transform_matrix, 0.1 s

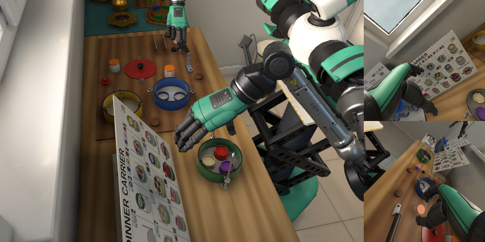R 438 -283 149, 2 0 -100, 15 99 0, 47, tips 15 16 124, 24 78 126, 6 78 126, -10 40 66, -22 39 60. L 505 334 316, 0 0 -100, -100 0 0, 96, tips 15 12 123, 21 -106 124, 4 -106 125, -13 -107 122, -28 -104 102. Base. Camera 646 716 802, -15 -66 -74, -98 19 2
right matrix: -0.989 0.147 0.023 0.438 0.147 0.989 -0.001 -0.283 -0.023 0.003 -1.000 0.149; gripper: 0.047; thumb: 0.015 0.016 0.124; index: 0.024 0.078 0.126; middle: 0.006 0.078 0.126; ring: -0.010 0.040 0.066; little: -0.022 0.039 0.060
left matrix: 0.000 -1.000 0.000 0.505 -1.000 0.000 -0.001 0.334 0.001 0.000 -1.000 0.316; gripper: 0.096; thumb: 0.015 0.012 0.123; index: 0.021 -0.106 0.124; middle: 0.004 -0.106 0.125; ring: -0.013 -0.107 0.122; little: -0.028 -0.104 0.102
base: 0.000 0.000 0.000

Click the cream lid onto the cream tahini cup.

right matrix: -0.983 0.182 0.015 0.428 0.181 0.983 -0.005 -0.338 -0.016 -0.002 -1.000 0.135
left matrix: 0.000 -1.000 0.000 0.505 -1.000 0.000 0.000 0.334 0.000 0.000 -1.000 0.315
